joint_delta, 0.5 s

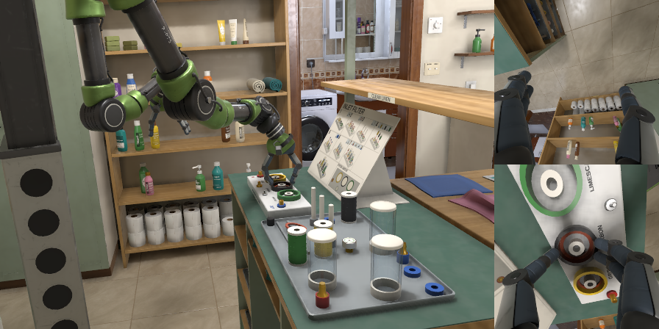R joints -34 26 57 -38 -68 -106, 584 42 924, -1 0 -100, -86 50 1, 52, tips 0 -35 146, 12 34 146, -12 34 146. L joints 32 -6 120 -41 -113 -83, 344 462 1051, 17 10 -98, -78 62 -7, 126, tips 0 75 145, 12 -74 147, -12 -74 147. Torso joints 806. Base. Camera -96 -1131 1345, 42 87 -26, 90 -44 -5

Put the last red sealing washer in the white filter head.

R574391755564369374498t500501500i500499500m500499500
